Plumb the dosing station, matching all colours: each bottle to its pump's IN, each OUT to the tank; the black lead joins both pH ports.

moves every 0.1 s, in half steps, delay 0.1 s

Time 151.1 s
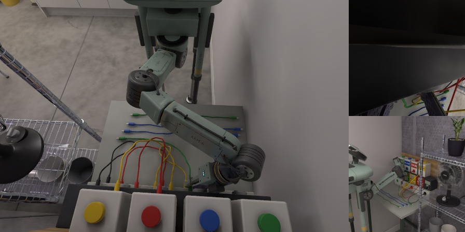C563 R512664270450586489413450504022e471616334

R521460542484498482500e460466535
R525454560486500483500e460468535
R525460560488504483500e460494521
R517468542490506483500e465508510
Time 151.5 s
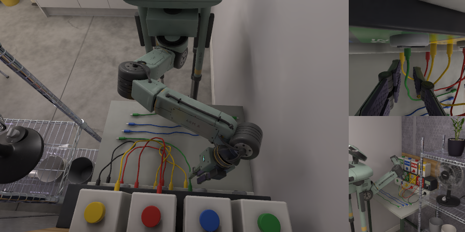C563 R515657278459589480409460508021e465610339

R502464532494512481500
R488440540495520474500
R470418542495528470500
R451406534496532468500e445478552
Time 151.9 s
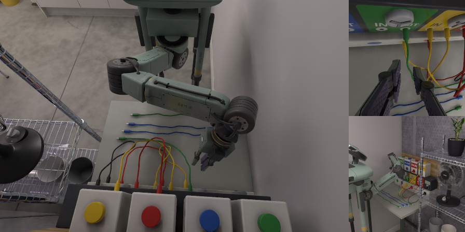C563 R516648287471593477405475518022e456610343

R439402527496532468500e446480556
R434402525496532468500e448486554
R425422530501532470500e445494552
R408452538505534475500
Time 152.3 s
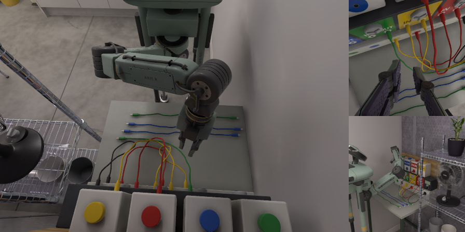C563 R503625294491597478410502543022e441606358

R396492542510536483500
R392522542513538489500e435516570
R390530542513538489500e436516577
R390518544506538485500e438524577
